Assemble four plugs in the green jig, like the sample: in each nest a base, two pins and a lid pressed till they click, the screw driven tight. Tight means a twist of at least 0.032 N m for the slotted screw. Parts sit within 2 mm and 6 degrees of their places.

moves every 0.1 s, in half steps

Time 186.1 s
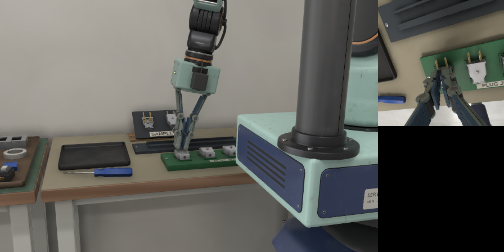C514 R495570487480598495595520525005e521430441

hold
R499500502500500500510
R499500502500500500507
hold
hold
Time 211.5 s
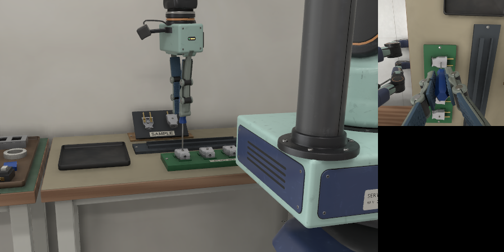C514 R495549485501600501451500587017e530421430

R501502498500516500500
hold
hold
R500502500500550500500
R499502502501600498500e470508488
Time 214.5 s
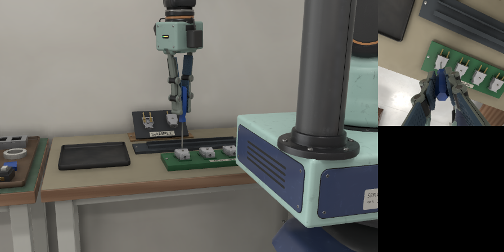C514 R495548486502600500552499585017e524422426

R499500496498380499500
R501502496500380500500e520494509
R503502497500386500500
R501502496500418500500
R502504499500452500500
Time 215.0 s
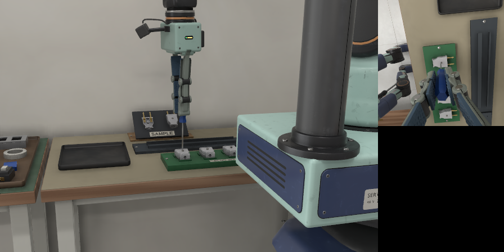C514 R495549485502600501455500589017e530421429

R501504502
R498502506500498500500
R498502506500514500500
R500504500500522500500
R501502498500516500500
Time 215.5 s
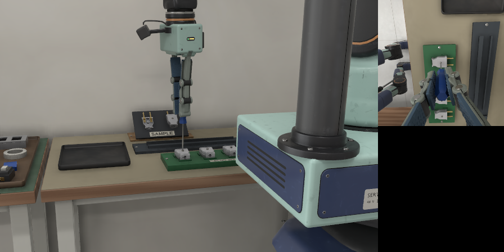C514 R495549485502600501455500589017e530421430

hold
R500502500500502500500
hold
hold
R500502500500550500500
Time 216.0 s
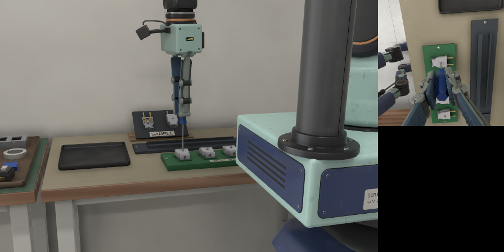C514 R495549485502600501457500590017e529421430

R499502502500600500500
R499502502501620498500e469510485
R499502502500618500500
R501502502500620500500
R501502502500620500500
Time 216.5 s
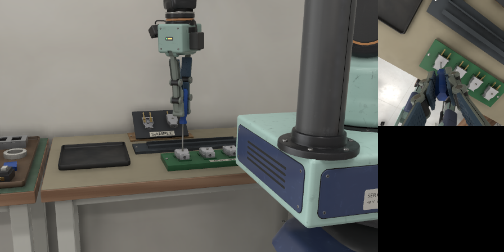C514 R495549486502600499556500583017e523423427

R503502503500620500500e470510482
R504502501502618501500
R502502501502618499500
R502502501501618498500
R504502501500620500500
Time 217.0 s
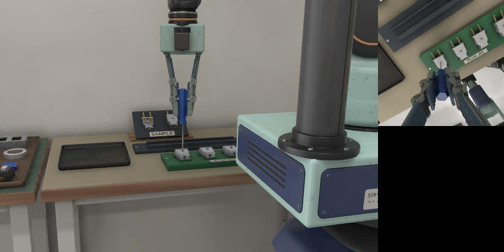C514 R496549486500600498599500486017e516425422

R504502499502620501500e467516475
R502502499502620499500
R502500499501612498500
R502496501501570498500
R500492500500518500500
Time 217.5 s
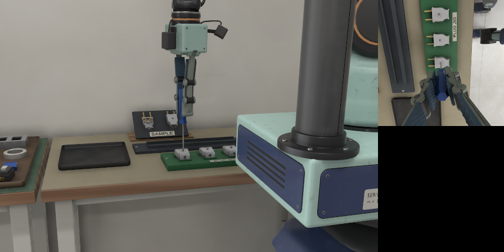C514 R496549486499600498544499410017e509429416

R498492501500452500500
R498498501500404500500e526486519
R497500503500384500500
R498500501500380500500
R498500501498380499500
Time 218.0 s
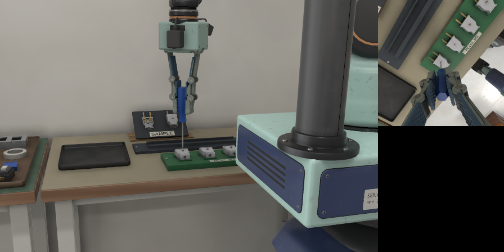C514 R496548486500600498595500469017e516425421

R496500499498382499500e522492518
R494500498500380500500
R495500497500380500500
R499500498500380500500
R499500498498382499500e524492512
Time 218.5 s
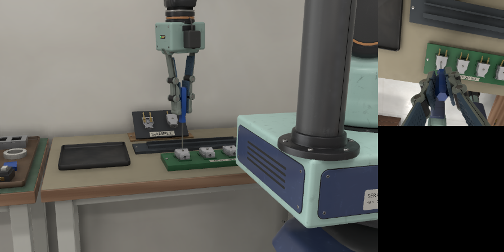C514 R495548486502600499569499572017e523423425

R499500496498382499500
R497500495500380500500
R501500496500380500500
R503502497500386500500e520492510
R503504497500416500500
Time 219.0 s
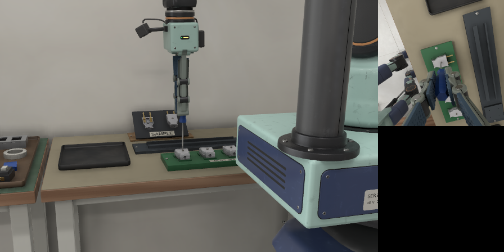C514 R495548485502600501467499594017e529421428

R501504498500452500500
R499502504500480500500
R498502506500498500500
R499502504500514500500
R500504500500522500500
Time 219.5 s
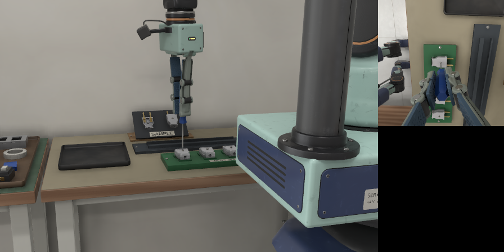C514 R495549485502600502451499587017e530421430

R501502498500516500500
R501500498500506500500
hold
hold
R499502502500550500500
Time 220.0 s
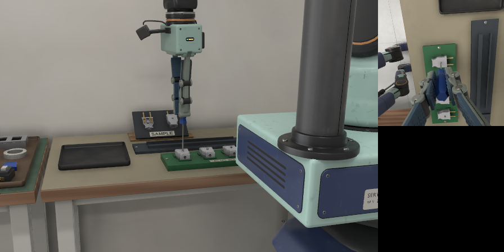C514 R495549485502600501457499590017e529421429

R499502502500600500500
R499502502501618498500e469510485
R499502502500620500500
R501502502500620500500
R503502503500622500500
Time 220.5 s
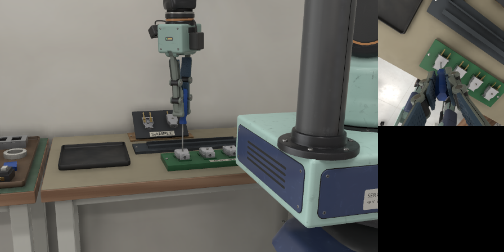C514 R495549486502600499556500583017e523423426

R504502501500620500500e470510482
R504502501502618501500
R502502501502618499500
R504502501501620498500
R504502501500620500500
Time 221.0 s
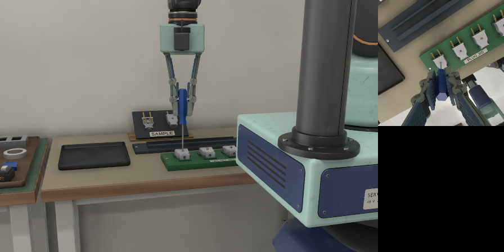C514 R496549486500600498599500486017e516425422

R504502499502618501500e467516475
R502502499502620499500
R502500499501612498500
R502496499500570500500
R502492501500516500500
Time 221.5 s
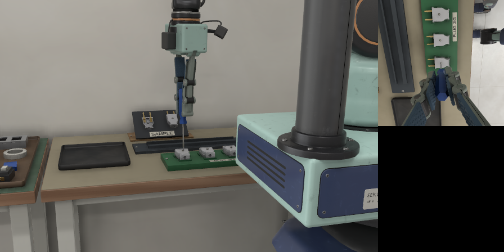C514 R496549486498600499544499410017e509429416

R499492502500454500500
R497498503500406500500e524488519
R495500503500384500500
R496500501498380499500
R496500501500380500500
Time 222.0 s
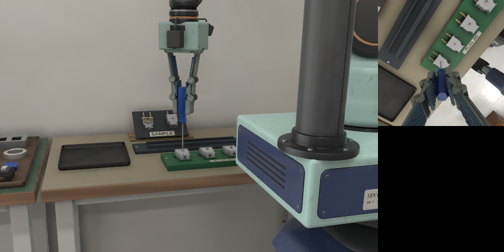C514 R496548486500600498595499469017e515426420

R496500501500380500500e526488517
R497500497500380500500
R497500497500380500500
R497500497498380499500
R497498495498380499500e522492512
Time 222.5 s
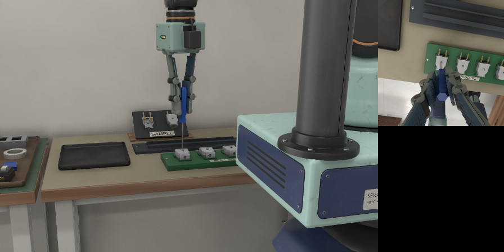C514 R495548486502600499570500572017e523423425

R499500496500380500500
R499500496500382500500
R501500496500380500500
R503504497500388500500
R503504497500416500500
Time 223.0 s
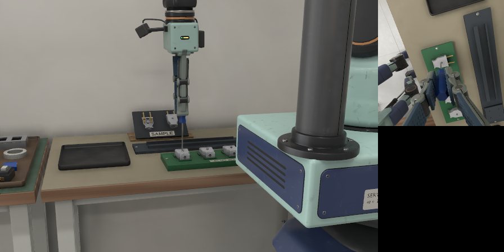C514 R495549485502600501467499594017e530421429

R501504498500452500500e503500503
R499502504500480500500
R498502506500498500500
R499502504500514500500
R500504500500522500500
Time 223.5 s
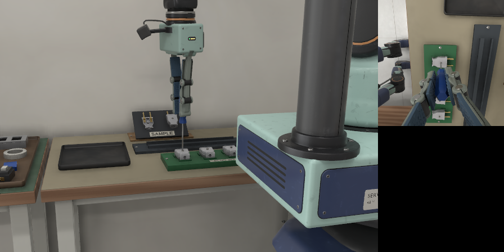C514 R495549485501600501451500587017e530421429

R501502498500516500500
hold
R500502500500502500500
hold
R500502500500508500500
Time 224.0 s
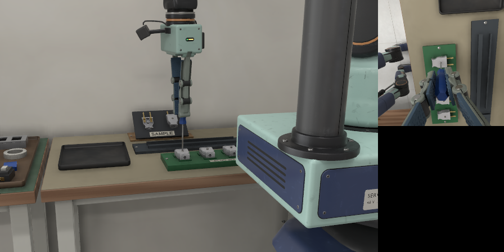C514 R495549485501600501457499590017e529421429

R499502502500550500500
R499502502501596498500
R499502504501616498500
R499502502500620500500e469510485
R501502502500620500500
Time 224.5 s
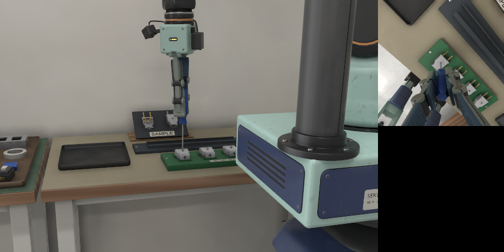C514 R495549486502600500536500593017e524423427

R501502502500620500500
R503502503500620500500
R504502501502620501500e472510480
R504502501502620501500
R504502499502620501500
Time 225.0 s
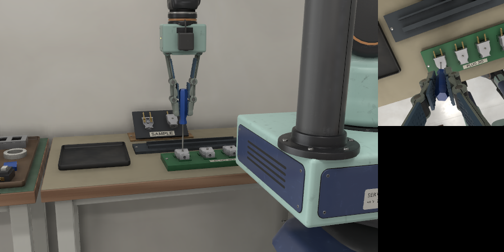C514 R496549486500600498600500508017e517425423

R504502499500618500500e469516477
R502502499501620498500
R502502499501620498500
R502500499501612498500
R502496499500572500500
